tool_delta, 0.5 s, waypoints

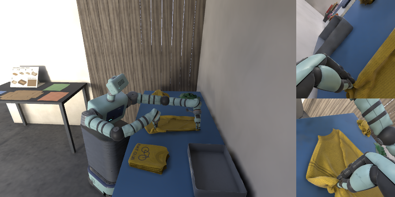R 41 781 1142, 5 100 3, 12 -3 99, 0, tips 12 33 105, 18 42 105, 2 41 105. L 384 813 1159, 5 100 -9, 2 9 100, 0, tips 11 -35 105, 18 -38 104, 3 -41 106. Base. Camera 848, -1 42 91, 100 2 0

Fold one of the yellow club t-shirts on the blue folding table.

R501554456495494500501t507537477i497477487m503489493 L498520481512500498500t507463476i497522486m502515491 B500500500
